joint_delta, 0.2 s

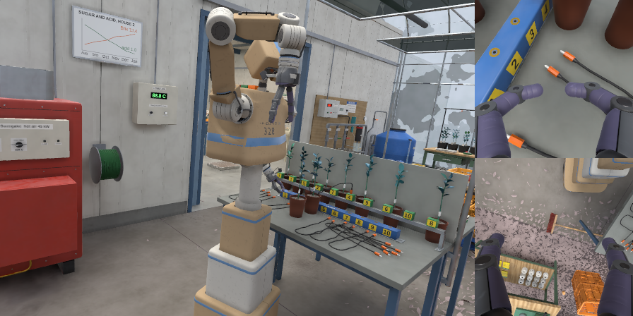R joints -4 147 32 109 -83 59 42, 273 -364 582, 0 0 -100, 0 100 0, 126, tips 0 -74 146, 0 74 147. L joints -59 46 -46 57 68 22 172, -42 545 73, 71 7 -71, 10 -99 0, 25, tips 0 21 130, 0 -21 131. Torso joints 678. Base. Camera 648 -1255 625, -49 85 -18, 85 52 9

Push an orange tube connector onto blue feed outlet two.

L530461523492490479507502t500501500i500499500 B500500500
